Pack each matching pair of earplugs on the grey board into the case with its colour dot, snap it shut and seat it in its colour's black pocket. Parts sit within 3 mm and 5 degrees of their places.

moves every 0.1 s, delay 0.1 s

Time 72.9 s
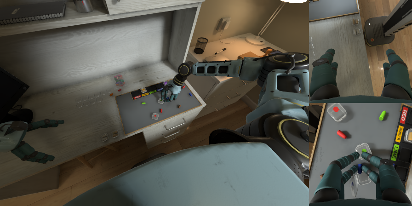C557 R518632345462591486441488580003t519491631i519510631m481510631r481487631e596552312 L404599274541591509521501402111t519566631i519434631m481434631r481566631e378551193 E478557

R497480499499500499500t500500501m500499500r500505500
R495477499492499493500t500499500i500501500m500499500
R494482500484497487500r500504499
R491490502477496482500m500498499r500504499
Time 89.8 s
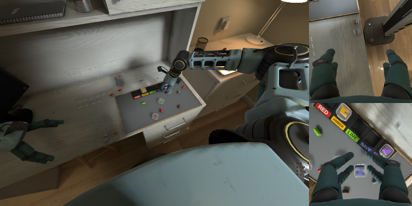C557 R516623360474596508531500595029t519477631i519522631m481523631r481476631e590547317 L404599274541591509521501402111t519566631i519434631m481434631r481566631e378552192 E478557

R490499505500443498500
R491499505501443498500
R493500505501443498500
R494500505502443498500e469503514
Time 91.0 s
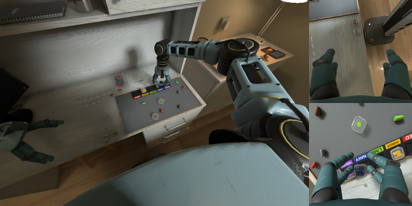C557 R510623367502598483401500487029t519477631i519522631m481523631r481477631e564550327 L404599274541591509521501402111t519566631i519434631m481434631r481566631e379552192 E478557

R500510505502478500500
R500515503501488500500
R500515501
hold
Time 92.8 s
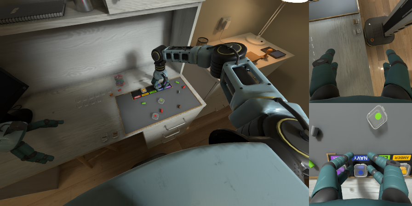C557 R510631368506599485407500462031t519476631i519523631m481524631r481477631e561554327 L404599274541591509521501402111t519566631i519434631m481434631r481566631e379552192 E478557

Rm500497498r500503498
Ri500503500m500498498r500502498
Rt500499500m500499498r500501499
Rm500499499r500500499
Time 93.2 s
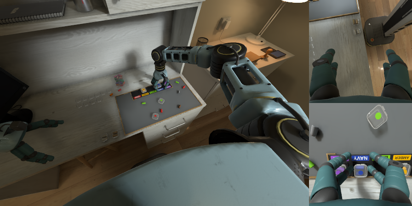C557 R510631368506599485407500462041t519471631i519528631m481525630r481476630e561554327 L404599274541591509521501402111t519566631i519434631m481434631r481566631e379552192 E478557

Rm500500499
Rm500501500r500499500
Rr500498501
Rm500502501
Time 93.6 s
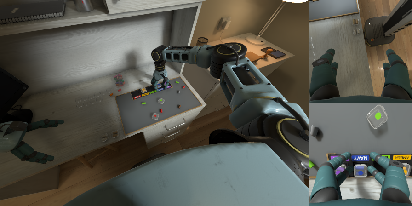C557 R510631368506599485407500462042t519471631i519529631m481525630r481475630e561554327 L404599274541591509521501402111t519566631i519434631m481434631r481566631e379552192 E478557

Rm500503501r500497501
Rm500503501r500497501
hold
Lt500495502i500503501m500503501r500497501
Lt500470509i500516506m500516506r500484506
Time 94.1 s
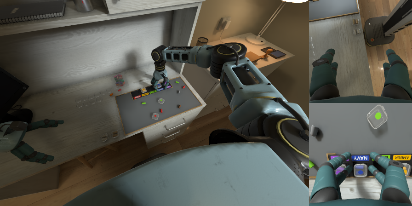C557 R510631368506599485407500462042t519471631i519529631m481528631r481472631e561554327 L404599274541591509521501402111t519566631i519434631m481434631r481566631e379552192 E478557

Lt500442507i500534509m500534509r500465509
Lt500422494i500548508m500548508r500452508
Lt500427480i500542504m500542504r500458504
Lt500451477r500472500
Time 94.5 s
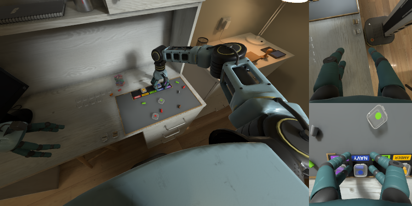C557 R510631368506599485407500462042t519471631i519529631m481528631r481471631e561554327 L404599274541591509521501402015t519500637i519468641m481468641r481531641e379552192 E478557

Lt500474483i500513499m500513499r500488499
Lt499486491i500513499m500505499r500495499
Lt496494495i500522494m500503495r500498495
Lt490507500i500518483m500501484r500499484
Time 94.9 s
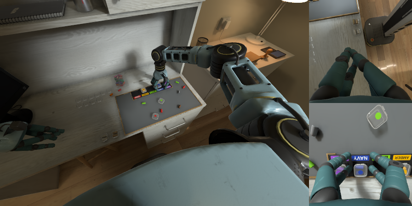C557 R510631368506599485407500462042t519471631i519529631m481528631r481471631e561554327 L404599274541591509521501402000t518480629i519469641m481488640r481512640e379552192 E478557

Lt486516501i500518470m500499470r500500471
Lt488517502i500512468m500497472r500502472
Lt492513501i500505478r500503481
Li500500489r500503491
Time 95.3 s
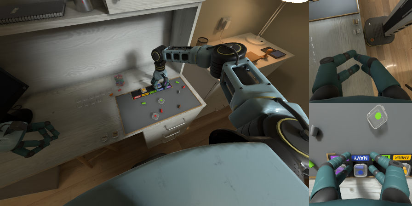C557 R510631368506599485407500462042t519471631i519529631m481528631r481471631e561554327 L404599274541591509521501402000t504497631i519487615m481489614r481510614e379552192 E478557

Lt498502499i500497497m500497497r500504497
Lt499499500i500500497m500499497r500501497
R501495497500499500500 Li500501497m500500497r500500497
R502487493500497501500 L500500500499500500500i500502497r500499497
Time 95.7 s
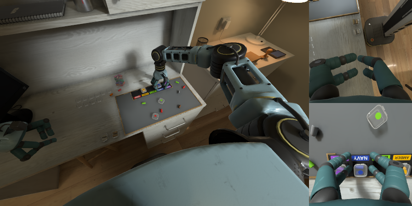C557 R510631368506599485407500462042t519471631i519529631m481528631r481471631e561554327 L404599274541591509521501402000t502500631i519485609m481487608r481513608e379552192 E478557

R503484489501486501500t500499500i500501500m500502500r500499500 Lt499500500
R506486486502469502500e514489499 L500500500t499500501i500501498
R507492483503454502500e517489497
R508496480503446503500r500499500
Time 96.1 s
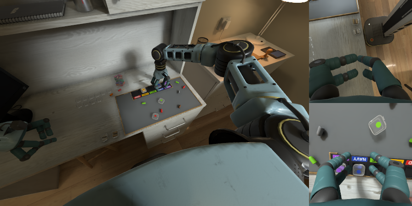C557 R511627365507599489418499443043t519470631i519529631m481530631r481471631e567550326 L404599274542591508521500402000t501500632i519487606m481487606r481512606e378551193 E478557

R508499479503443504500
R507500478502442504500
R506500479501442505500e521498494
R504500479500442505500e519498494
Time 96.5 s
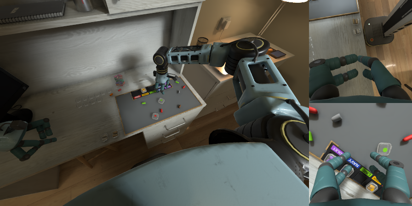C557 R513626358507600498472500404043t519470631i519530631m481530631r481470631e575549324 L404599274542591508521500402000t501499632i519487605m481487606r481512605e378551193 E478557

R502500479499442505500e516499495
R500501479499442505500e515500495
R499501479498443504500e511500496
R498500479497444504500e508500497
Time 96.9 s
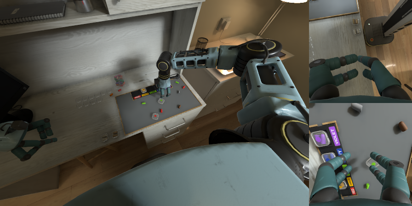C557 R513627351502600501540500408043t519470631i519530631m481530631r481470631e580549322 L404599274542591508521500402000t501499632i519487605m481487606r481512605e378551193 E478557

R498500481497451503500e504501499
R497500484497461503500e502501499
R498500489498473502500
hold
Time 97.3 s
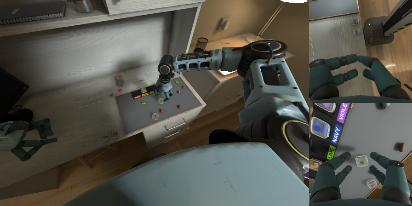C557 R512627345499600497582500443043t519470631i519530631m481530631r481470631e582549322 L404599274541591508521500402000t501499632i519487605m481487606r481512605e378551193 E478557

hold
hold
hold
R501506499500500500500
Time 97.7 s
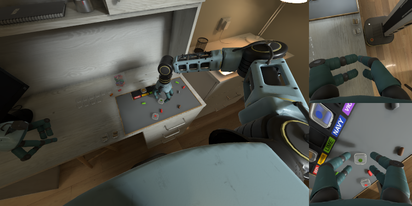C557 R512627344498600497587500450043t519470631i519530631m481530631r481470631e582549321 L404599274541591508521500402000t501499632i519487605m481487606r481512605e378551193 E478557

R501513500
R501516500
R501515500
R501510499
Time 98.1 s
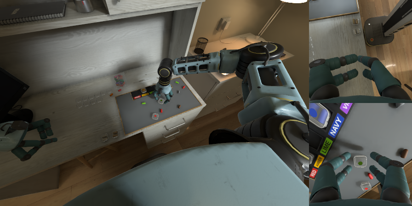C557 R512632345499600496587499450043t519470631i519530631m481530631r481470631e581551322 L404599274541591508521500402000t501499632i519487605m481487606r481512605e378551193 E478557

hold
hold
Rt500505500i500495500m500495500r500505500
Rm500490500
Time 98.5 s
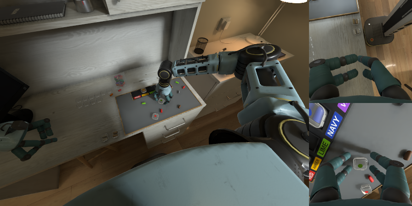C557 R512633344499600497587500450042t519471631i519529631m481529631r481471631e581551322 L404599274541591508521500402000t501499632i519487605m481487606r481512605e378551193 E478557

Rt500505500m500496500r500505500
Rt500505500i500495500m500496500r500505500
Rt500505500i500496500m500496500r500505500
Rt500501500i500499500m500499500r500501500
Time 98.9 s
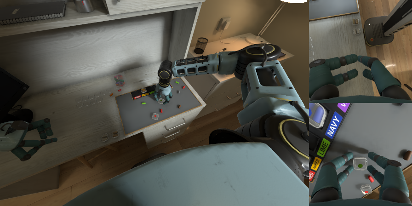C557 R512633344499600497587500450029t519478631i519523631m481524631r481475631e581551322 L404599274541591508521500402000t501499632i519487605m481487606r481512605e378551193 E478557

Rt500505498i500492498m500491498r500510497
Rt500510496i500484494m500482494r500519493
Rt500514495i500479492m500476491r500524491
Rt500509497i500485494m500478492
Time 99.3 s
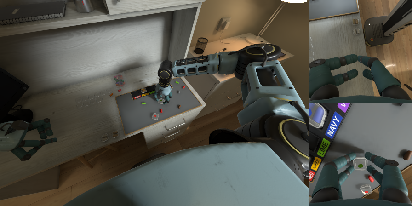C557 R512633344499600497587500450007t519487628i519510627m481523631r481477631e581551322 L404599274541591508521500402000t501499632i519487605m481487606r481512605e378551193 E478557

Rt500492503i500510504m500497500r500503500
hold
Rm500496501
Rt500497501m500495500r500505500
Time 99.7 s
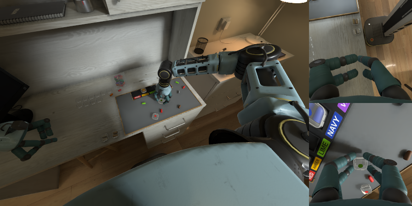C557 R512633344499600497587500450021t519480631i519517630m481524632r481476631e581551322 L404599274541591508521500402000t501499632i519487605m481487606r481512605e378551193 E478557

Ri500503501m500494500r500506500
Rm500493499r500507500
Rr500508499
Rm500492498
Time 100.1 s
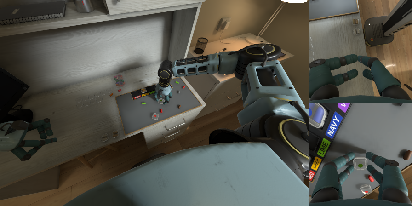C557 R512633344498600497587500450024t519480631i519520631m481523632r481476633e581551322 L404599274541591508521500402000t501499632i519487605m481487606r481512605e378551193 E478557

Rr500509497 L502499501
R500498500m500491497 L509499507500501499500
R501497500500501500500r500510497 L519500516500501497500
R501496500500509500500m500490497 L532500527501501495500
R502498499500519500500r500511497 L542500537502501494500
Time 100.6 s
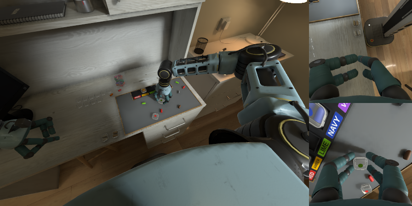C557 R512633345499600497586500449024t519480631i519520631m481523632r481477632e581551322 L408599278543590508520499402000t501499632i519487605m481487606r481512605e377548199 E478557

R503498498500533500500m500489496 L549500543502501493500
R504499496500543500500r500512496e507499497 L553500547502501492500
R503499496500549500500m500488496e507498497 L555500548503501491500
R502499495500549500500r500513495e505497498 L556500548503501490500
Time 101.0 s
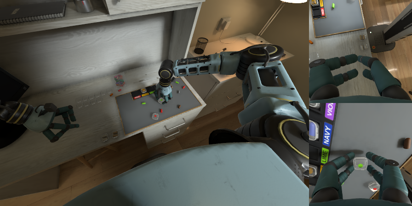C557 R513632344497600498560500420024t519480631i519520631m481523631r481477632e583551321 L424599292550586508518498402000t501499632i519487605m481487606r481512606e375540218 E478557

R502499496500541500500m500487496 L556500548503501490500
R501499496500532500500m500486496r500514496 L556499549503501490500e516495563
R500501497500519500500 L556499549503501491500e520499561
R500504498m500485496 L556500549503501491500e524504559
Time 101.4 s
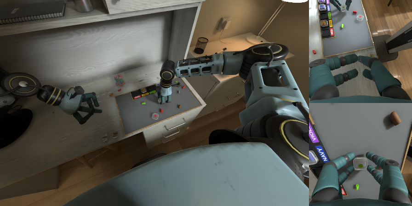C557 R513632343497600499517500402024t519480631i519520631m481523631r481477631e584551320 L443599309559580508516498401000t501499632i519487605m481487606r481512606e380538239 E478557

R500504499r500515496 L556500549503501491500e528508556
Rm500484495 L555500549503500491500
Rr500516495 L555500548503500491500
Rm500483495r500517495 L553501545503500491500
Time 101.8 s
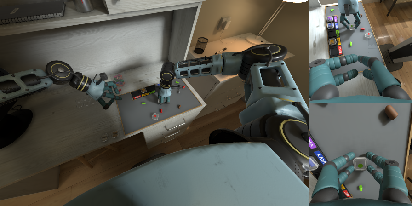C557 R513633342497600499513500401024t519480631i519520631m481523631r481477631e583551320 L462599326567574508514498401000t501499632i519487605m481487606r481512606e390541258 E478557

L548507538503500492500
L541514528502500494500
Rm500482495r500518494 L534522518e527518522
L528527510e523516517
